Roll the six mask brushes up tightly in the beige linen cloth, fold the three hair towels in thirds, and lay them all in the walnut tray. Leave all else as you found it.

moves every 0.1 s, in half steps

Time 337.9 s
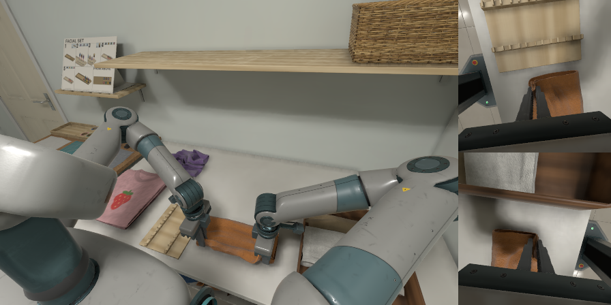C533 R519678355502600507463507407011e588573324 L463678373503600506537493592008e402573416

R504454509 L504454516500498500497
R504446511499500498496 L505446519
R505440513 L507442523
R504440516500500500497 L507442523
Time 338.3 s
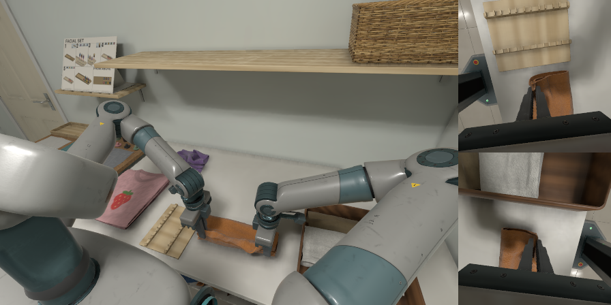C533 R520670357502600507463507407009e588567322 L464670377503600506537493593008e399567415

R505444517 L508444525
R507452517500500500497 L506450521
R505460513500500500497e493472492 L507458517
R504472509499500498497 L504472509
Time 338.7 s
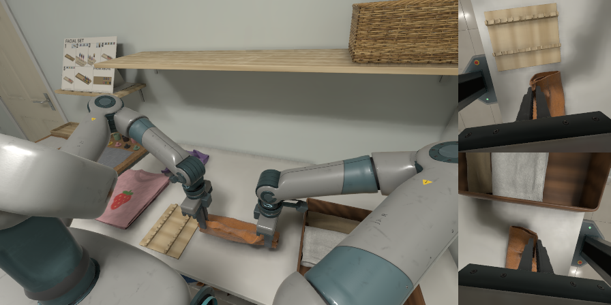C533 R521662360502600507463507407009e588562319 L466662380502600506537494593008e396561414

R500484504499500498497
R498494501500500500497
R497498499502500499497
R499498498502500499497
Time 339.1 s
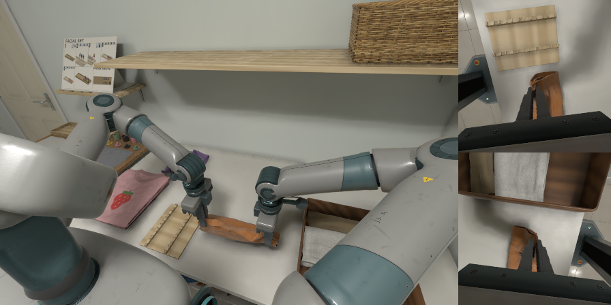C533 R521661360502600507463507407009e588560319 L466661381502600506537494593008e395560413

R499498498502500499497
R499498498500500500497
R499500498500500500497
R501490502500500500497 L500490504
R503470512 L504472511e495478493
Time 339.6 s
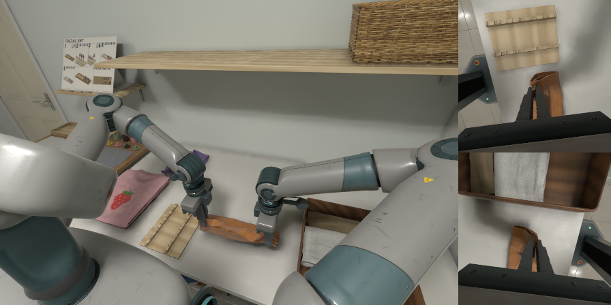C533 R522661360502600507463507407009e588560318 L466661381502600506537494593008e395560413

R507446523 L510448524502500499500e489468489
R511428534502500499497 L514428535e483458485
R515416544504500499497 L517416547504500499500
R519408553503500497497 L520408557
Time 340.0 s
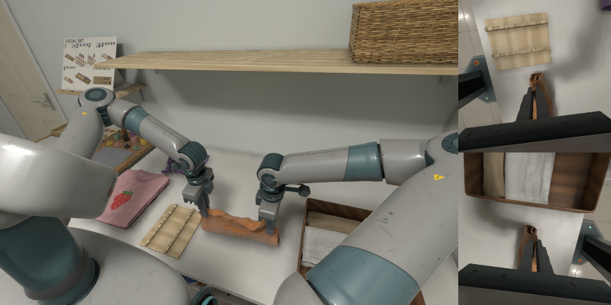C533 R523651365502600507463508407009e587554315 L468651386503600507537493593008e392554411

R522406560503500497497 L525406563504500499500
R525406568504500499497 L528406571504500500500
R526410571506500498497e484466498 L529410574506500500500
R528412575506500498497e481468505 L530414576506500498500
